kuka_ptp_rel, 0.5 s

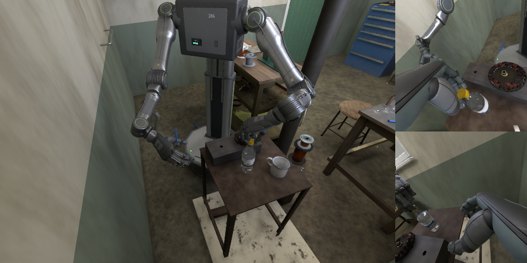R joints 54 -6 33 65 -72 -19, 680 154 915, -58 58 -57, 73 69 -4, 90, tips 18 3 148, 25 111 149, 5 110 149, -15 111 145, -33 111 128. L joints 16 45 99 84 -97 -63, 522 411 946, 0 0 -100, -10 99 0, 22, tips 16 -34 147, 29 -73 149, 7 -75 149, -12 -51 66, -26 -50 60. Torso joints 824. Camera 1166 494 1561, -65 -37 -67, -45 89 -5

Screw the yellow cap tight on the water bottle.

R: PTP_REL {A1 -3.63, A2 -3.69, A3 1.10, A4 6.22, A5 6.78, A6 2.77}
R: GRIP(88.7)
R: SET_thumb({thumb_x 0.1, thumb_y -0.8, thumb_z 0.0})
R: SET_index({index_x 0.0, index_y -2.2, index_z 0.5})
L: PTP_REL {A1 4.16, A2 -5.29, A3 13.86, A4 -20.12, A5 5.01, A6 43.09}
L: GRIP(7.0)
